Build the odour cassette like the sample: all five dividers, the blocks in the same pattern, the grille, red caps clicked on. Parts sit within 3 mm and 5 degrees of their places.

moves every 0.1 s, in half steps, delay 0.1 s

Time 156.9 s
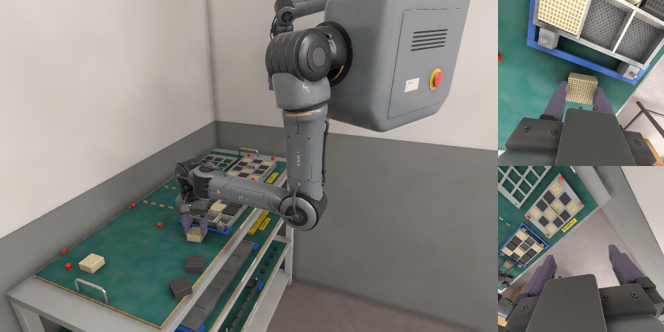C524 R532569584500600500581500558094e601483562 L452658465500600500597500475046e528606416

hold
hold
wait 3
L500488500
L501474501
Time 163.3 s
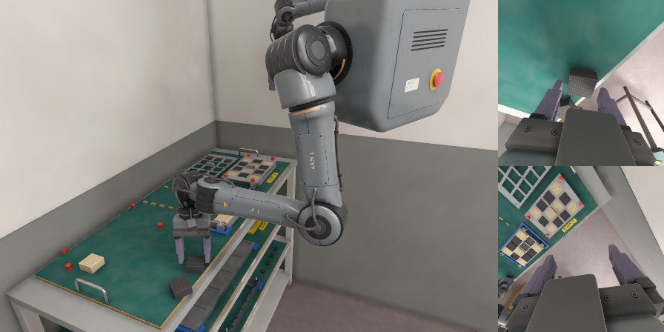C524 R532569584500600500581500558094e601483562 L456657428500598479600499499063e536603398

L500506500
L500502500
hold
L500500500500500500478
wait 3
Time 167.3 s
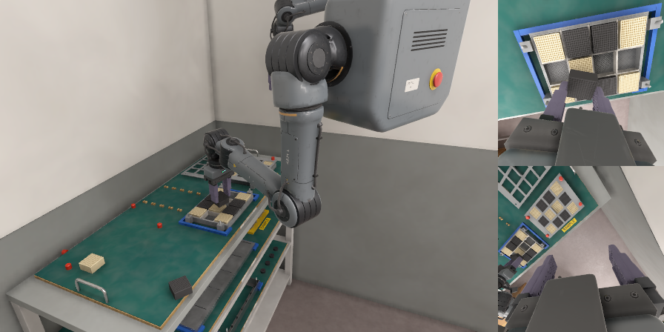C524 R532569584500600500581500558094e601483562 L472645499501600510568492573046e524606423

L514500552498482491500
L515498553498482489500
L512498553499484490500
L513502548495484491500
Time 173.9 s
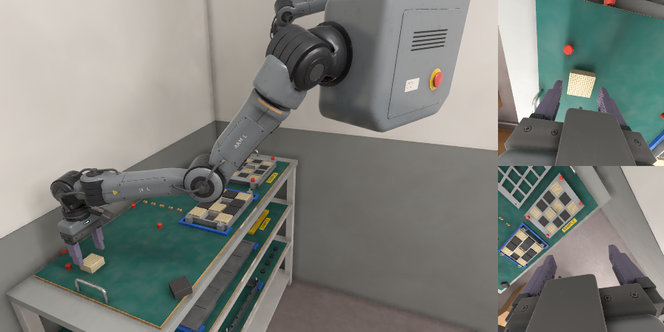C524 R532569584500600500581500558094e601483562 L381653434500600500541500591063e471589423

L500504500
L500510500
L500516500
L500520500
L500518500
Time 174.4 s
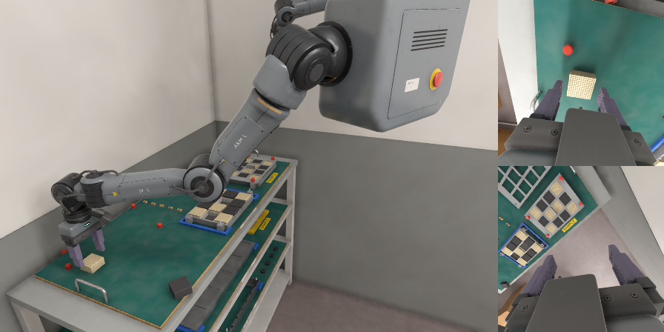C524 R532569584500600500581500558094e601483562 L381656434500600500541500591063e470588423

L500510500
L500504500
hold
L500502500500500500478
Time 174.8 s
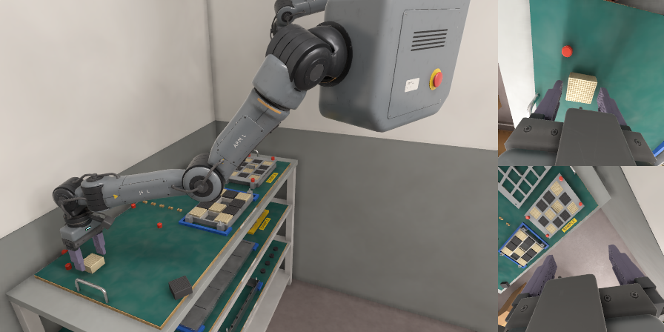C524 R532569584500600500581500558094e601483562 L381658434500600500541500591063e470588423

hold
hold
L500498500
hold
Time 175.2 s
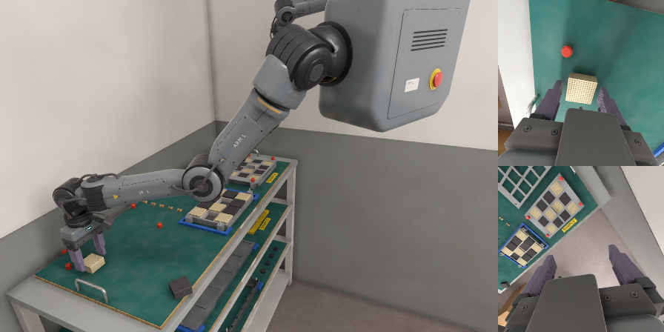C524 R532569584500600500581500558094e601483562 L381658434500600500541500591063e470588423

hold
hold
hold
L500500500500500500493
L500500500500500500504
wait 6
L500488500
L501472501
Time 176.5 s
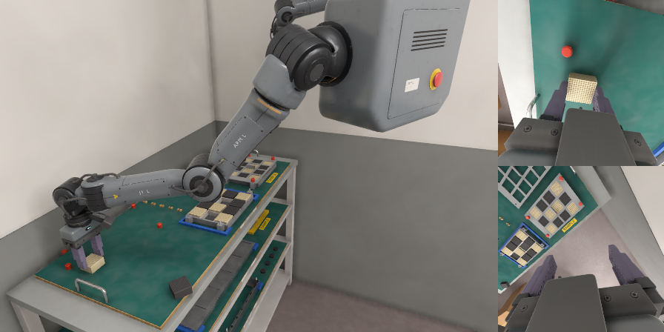C524 R532569584500600500581500558094e601483562 L381658434500600500541500591046e470588423

L507454505
L518444514
L536454532
L558474550501502501500
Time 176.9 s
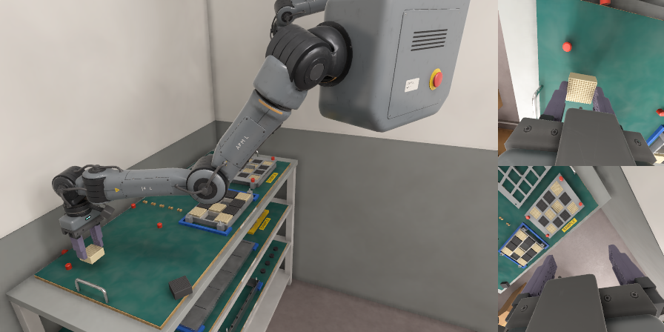C524 R532569584500600500581500558094e601483562 L383648435500600500541500591046e473590423

L573492564501500504500
L579500569501500504500
L579500571501500504500
L581500573503500503500
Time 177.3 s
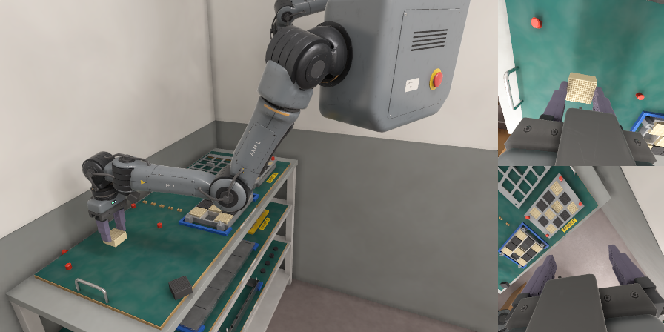C524 R532569584500600500581500558094e601483562 L398645448497600501542501591046e487598426

L582502572503500503500
L582502572503500503500
L581500573503500500500
L581500573503500500500
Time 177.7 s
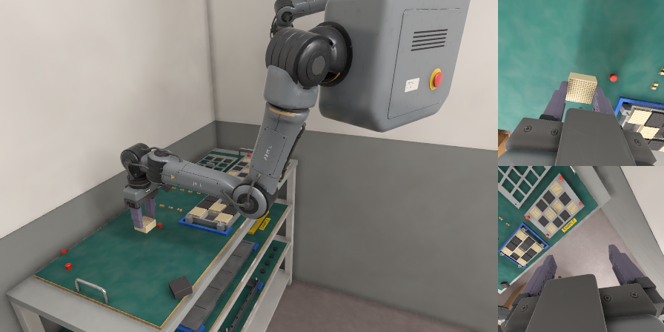C524 R532569584500600500581500558094e601483562 L416645464494600502542501591046e501603425

L582500572503500500500
L582500572504500499500
L582500572
L581500570
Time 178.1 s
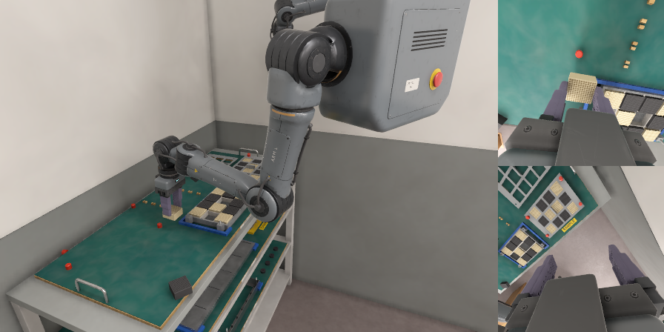C524 R532569584500600500581500558094e601483562 L437645482494600505541499591046e510605424

L581500570500502497500
L581500570500502494500
L582500572496500493500
L582500569493500493500
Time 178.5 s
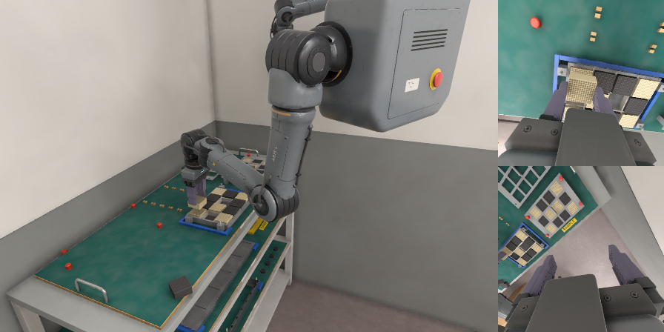C524 R532569584500600500581500558094e601483562 L455645498496600504542498591046e511605426

L574504563495500494500
L563510553496500496500
L543520537
L522528518
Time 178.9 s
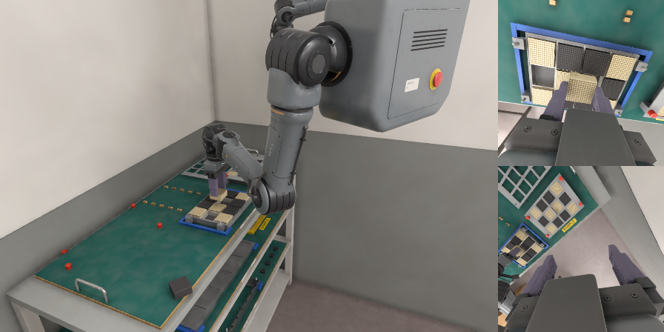C524 R532569584500600500581500558094e601483562 L469646509499600500542501591046e511604430

L508526506
L503518500
L500508500
hold
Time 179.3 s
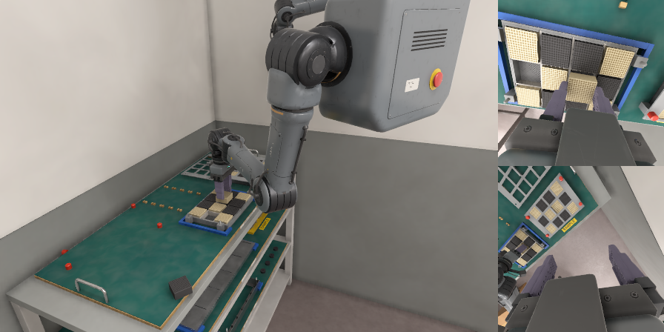C524 R532569584500600500581500558094e601483562 L472651512500600500542500591046e512604432

hold
L497502500
L497504500
L499508501
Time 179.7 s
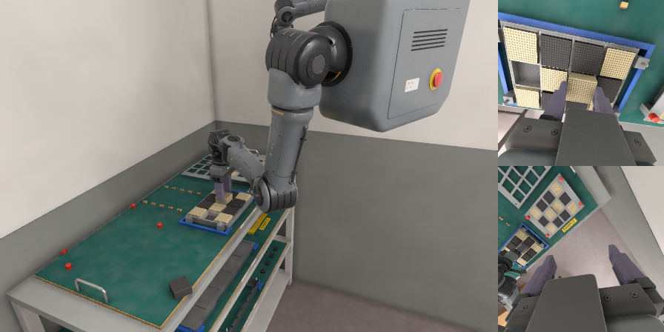C524 R532569584500600500581500558094e601483562 L472652512500600500542500591046e512604432

L500510500
L500514500
L500518500
L500512500
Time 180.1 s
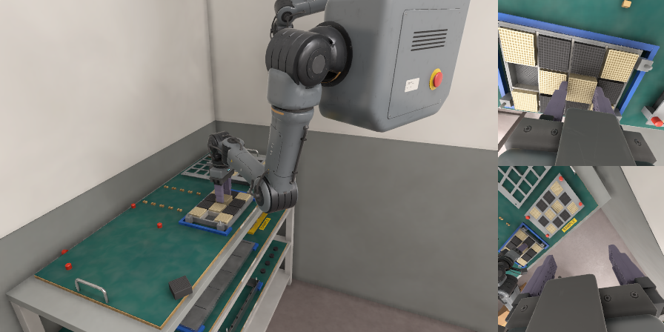C524 R532569584500600500581500558094e601483562 L472655512500600500542500591046e513604432

hold
hold
L500500500500500500510
L500500500500500500509
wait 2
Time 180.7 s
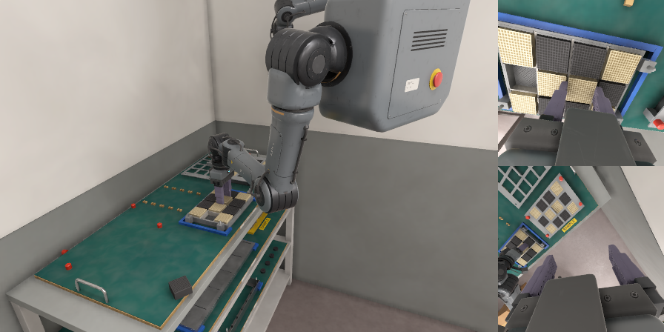C524 R532569584500600500581500558094e601483562 L472656512500600500542500591049e513604432

hold
hold
L500498500500500500508
L500488500
L499478496
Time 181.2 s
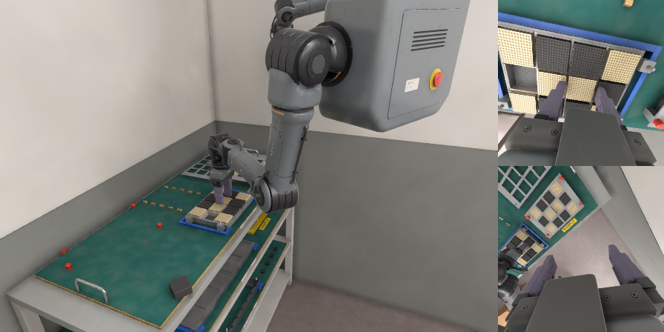C524 R532569584500600500581500558094e601483562 L472655512500600500542500591061e513604432

L494470476503504500500
L490470453503508500500
L485482425503512503500
L479492409504516504500
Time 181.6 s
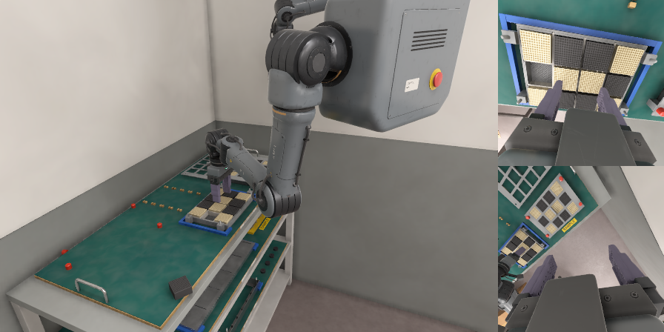C524 R532569584500600500581500558094e601483562 L470649502499600502547499588063e515606424

L478498399503516503500
L476500398501516504500
L476502398500518503500
L478502397499518501500
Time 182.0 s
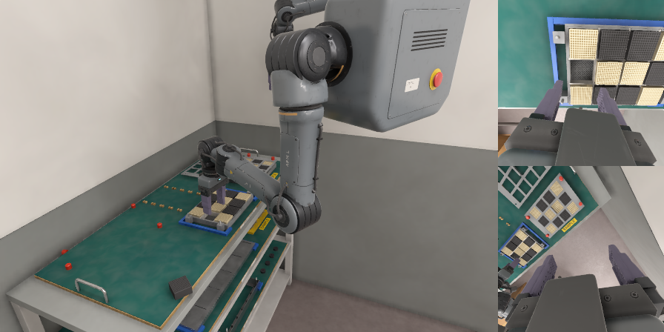C524 R532569584500600500581500558094e601483562 L464649480497600504558499581063e526606411

L478500397497516503500
L476500398496516501500
L476500398496518501500
L478500399497518500500
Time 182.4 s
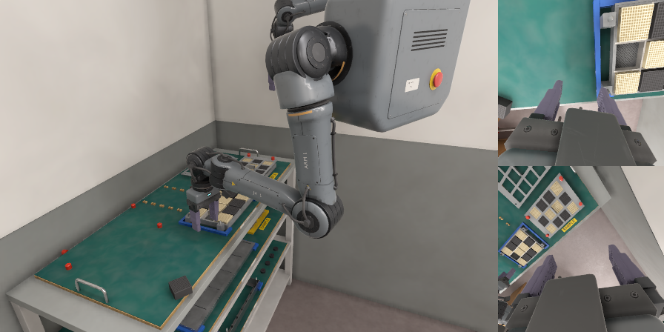C524 R532569584500600500581500558094e601483562 L459649457496600503569501573063e537604407

L478500397496516498500
L478500397496516498500
L476500398497518500500e512498513
L478500399496518498500e498500504
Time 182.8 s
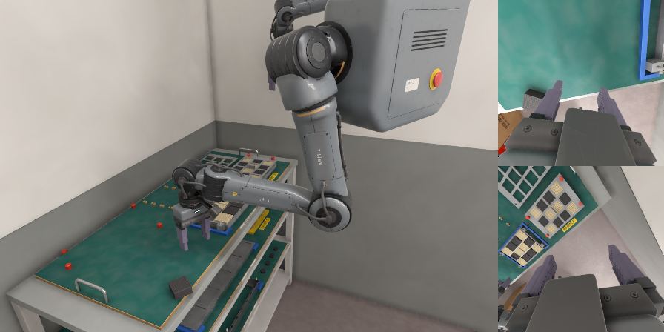C524 R532569584500600500581500558094e601483562 L455649434498600501578501563063e543603412

L476500398496516498500e488504508
L478502402497516497500e481506506
L481510418500514497500e478506506
L484516440499510499500e481504509
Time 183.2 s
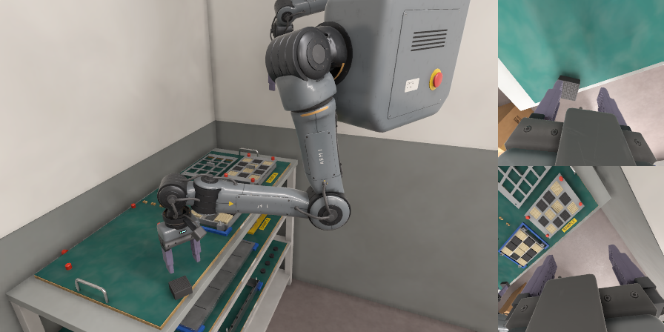C524 R532569584500600500581500558094e601483562 L451649415500600500584500554063e541604414

L491520465497506500500e490502506
L497518487e497500503
L499510499500500500500e499500499
hold
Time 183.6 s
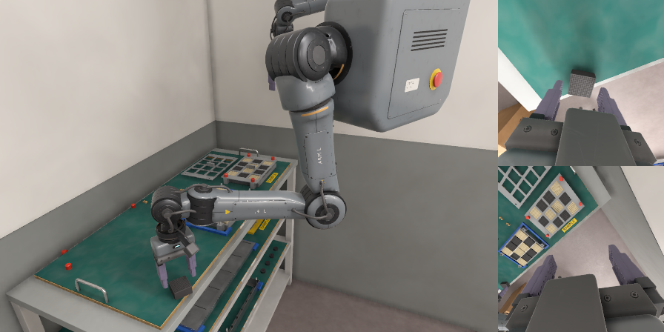C524 R532569584500600500581500558094e601483562 L449653408500600500586500551063e539604416

hold
hold
L503506500
L503512500
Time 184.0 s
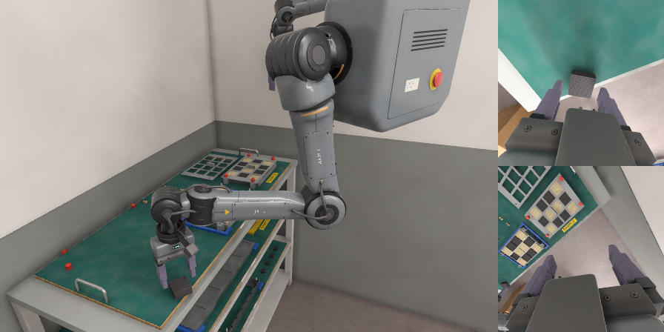C524 R532569584500600500581500558094e601483562 L449653408500600500586500551063e539604415

L504518499500502500500
L501520499
L501516499
L500510500
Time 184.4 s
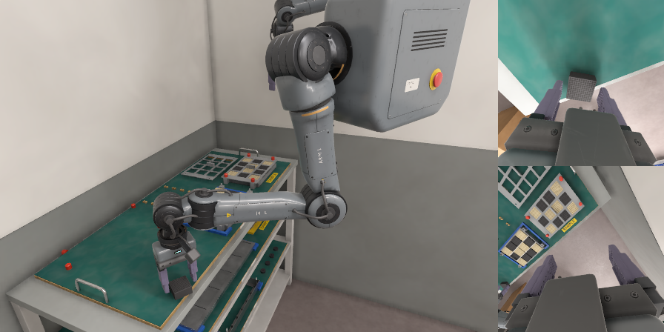C524 R532569584500600500581500558094e601483562 L450657408500600500587500550063e539604416

hold
L500502500
L500500500500500500478
hold
hold
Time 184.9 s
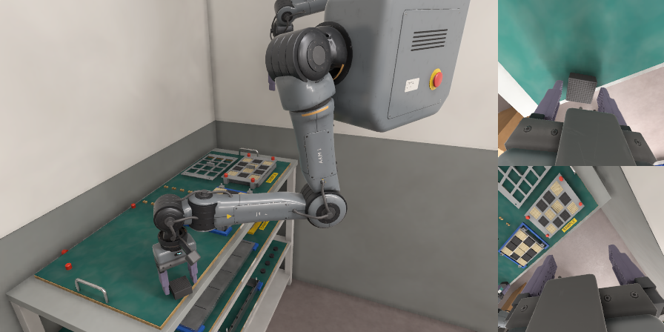C524 R532569584500600500581500558094e601483562 L450658408500600500587500550063e540604417

hold
hold
hold
hold
L500500500500500500493
L500500500500500500504
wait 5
L500488500
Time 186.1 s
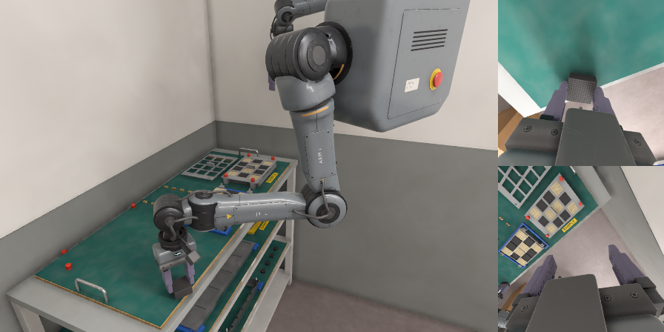C524 R532569584500600500581500558094e601483562 L450658408500600500587500550046e540604417

L501472501
L502460514500496500500
L504456534500492503500e506498473
L508466563501486504500
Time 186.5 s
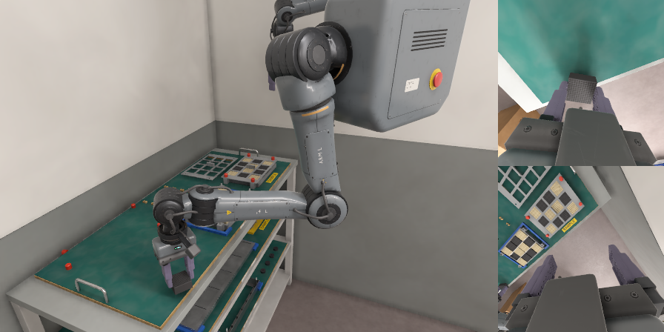C524 R532569584500600500581500558094e601483562 L450651410500600500585500552046e540604413

L513484587501482504500
L514496603503478503500
L513498608504476502500
L513498608505476503500
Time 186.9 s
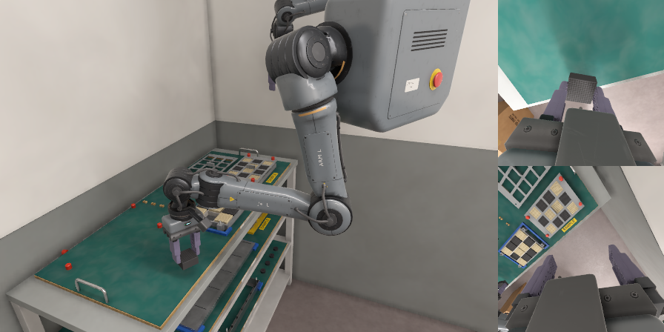C524 R532569584500600500581500558094e601483562 L453648430497600500577503564046e540603405

L513500608504478502500
L515500610506478500500
L515500610506476500500
L515500610504476499500
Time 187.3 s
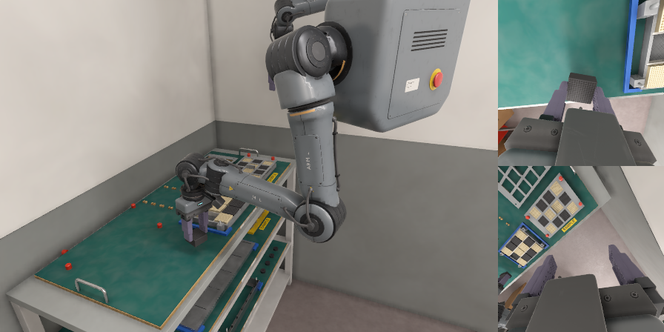C524 R532569584500600500581500558094e601483562 L456648454495600502564501577046e531604402

L513500608504476499500
L513498608504476499500
L514500603503478497500
L512508583500482494500
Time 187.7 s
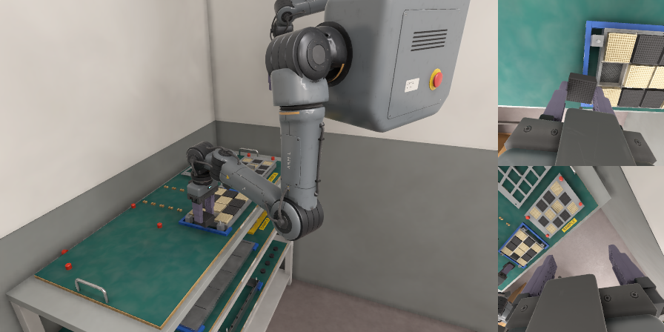C524 R532569584500600500581500558094e601483562 L460648477495600503549499587046e518606410

L508514560498488494500
L507516532496492496500
L504514510496496496500
hold
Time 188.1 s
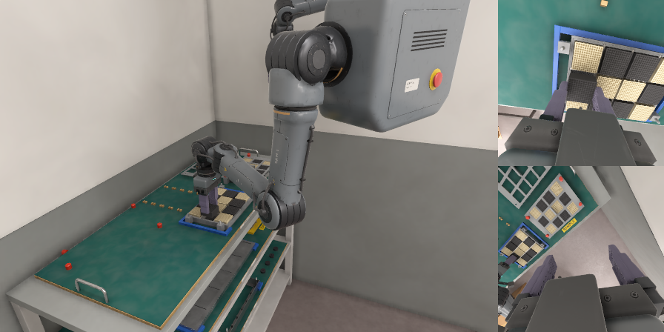C524 R532569584500600500581500558094e601483562 L461651488499600501542500591046e514606416

L500502500
hold
hold
L499502499
L497504500
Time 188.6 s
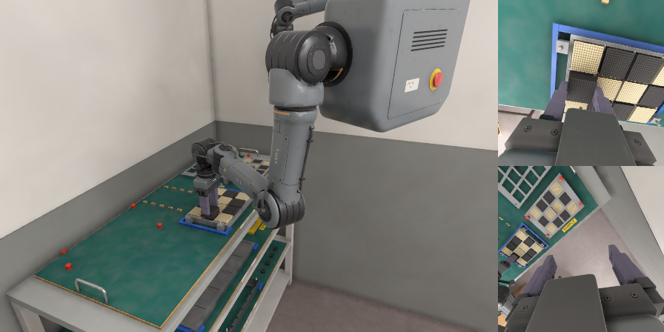C524 R532569584500600500581500558094e601483562 L461652488500600500541500591046e514606417

L499508501
L499510501
L500514500
L500518500
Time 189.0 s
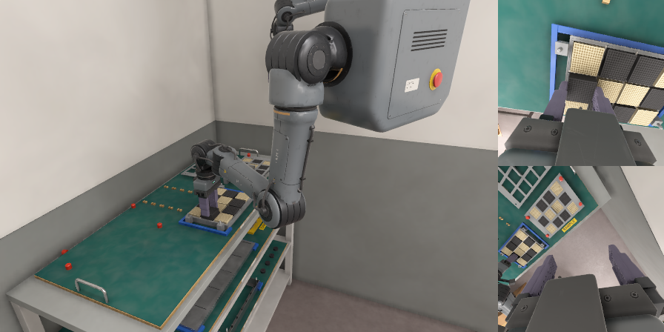C524 R532569584500600500581500558094e601483562 L461654489500600500541500591046e515606417

L500512500
hold
hold
L501500499499502499510
L501500499499502499509
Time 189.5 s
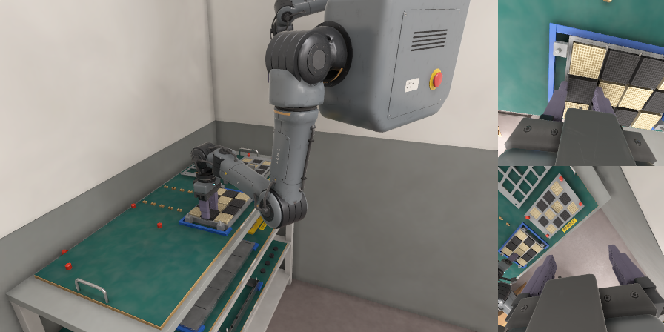C524 R532569584500600500581500558094e601483562 L461656488500600500542500591046e516606418

L500500500500500500500
hold
hold
hold
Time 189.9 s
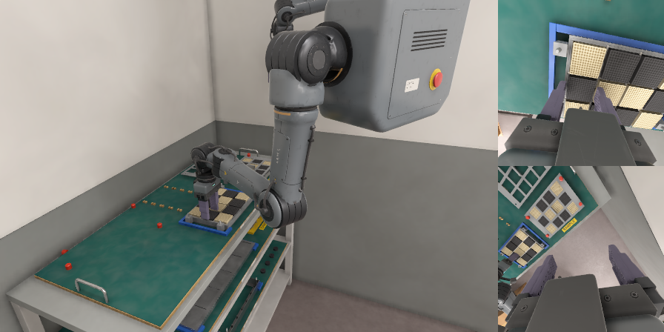C524 R532569584500600500581500558094e601483562 L461656488500600500542500591055e516606418

hold
hold
R507512493 L500492500
R517526483501500501500 L499484501
R532548469504500502500 L500476500
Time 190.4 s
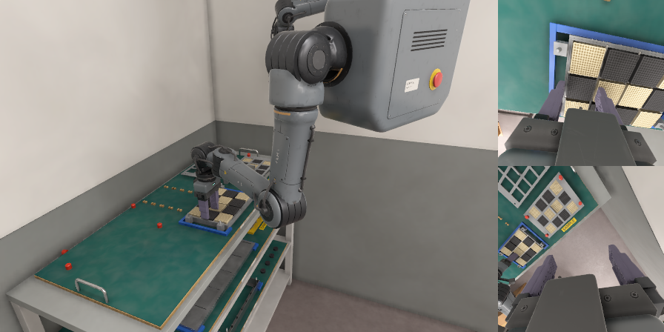C524 R534572582499600500581500558094e604484563 L461654489500600500542500591055e515606418

R542564457505500503500 L500472500
R550574451504500504500e554528522 L499476499
R553578448504500504500e548530518 L500482500
R553578448505500503500e542534517 L500490500
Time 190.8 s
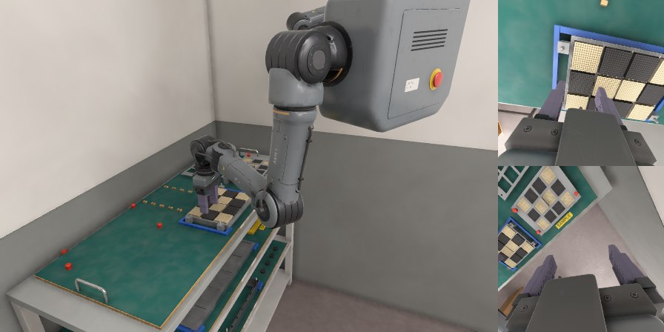C524 R542585573497600504582500558094e612489567 L461649488500600500542500591055e513606417

R553578448504500504500e537548518
R551578449504500504500e540562521
R553578448505500503500e536572519
R553578448e529572514
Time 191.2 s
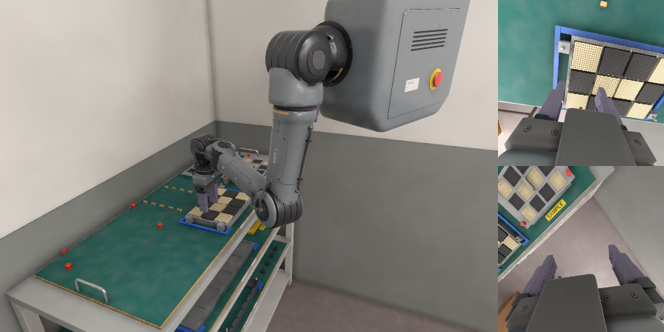C524 R554603562494600508582500558094e621499571 L461648488500600500542500591055e513606417

R553578448503500503500
R551578449504500504500e524566506
R553578448505498503500e525574504
R551578446505498503500e531584502
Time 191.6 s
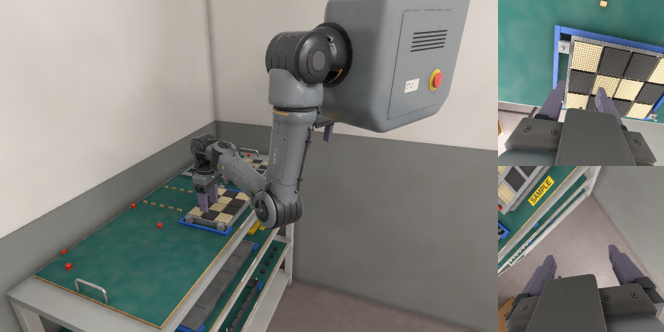C524 R567622549492599511581500558094e629519573 L461648488500600500542500591055e513606417

R551578449505500503500e534584496
R550576451505500503500e536584489
R545568455504500504500e538572482
R536552465503500503500e531552483
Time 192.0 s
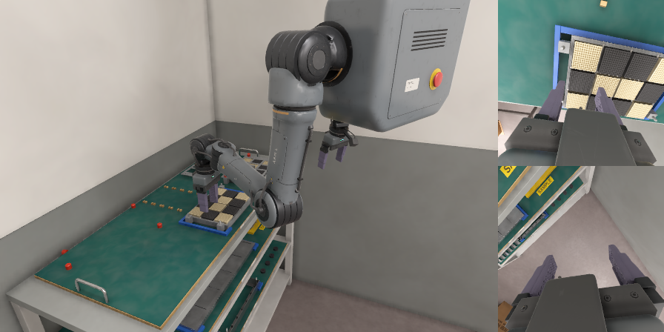C524 R577637539490598515581500558094e634533572 L461648488500600500542500591055e513606417

R524534479503500503500e526536485
R510516491501500501500e516520491
hold
hold
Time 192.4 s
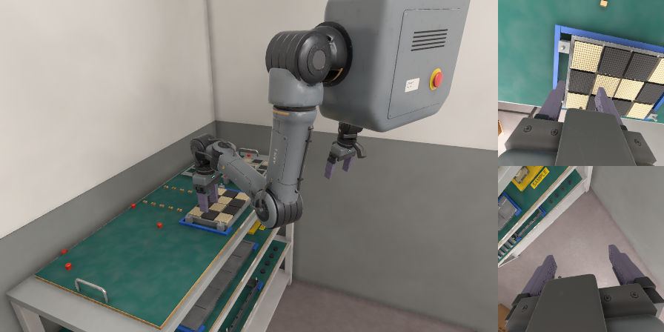C524 R581643535489598516581500558094e640541569 L461649488500600500542500591055e513606417

hold
hold
hold
B501498500
B503496500
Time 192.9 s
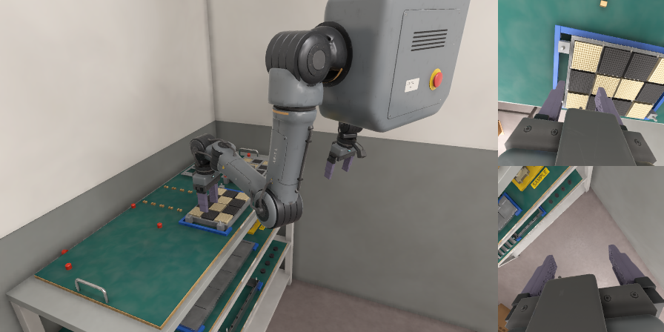C524 R581643535489598516581500558094e640541569 L461648488500600500542500591055e513606417

B504494500
B504492500
B504492500
L503500500 B504492500
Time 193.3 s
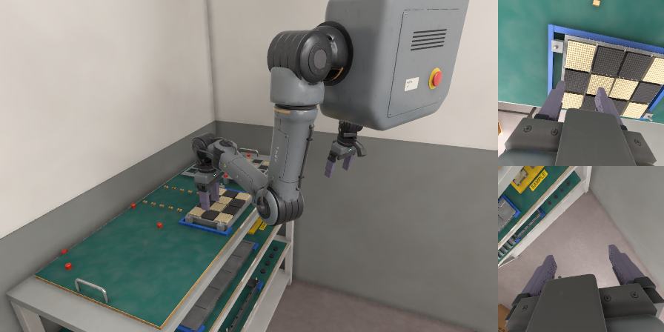C524 R583643538489598516581500558094e641541572 L462648492500600500542500591055e514606420

B504493500
B504494500
B502496500
hold
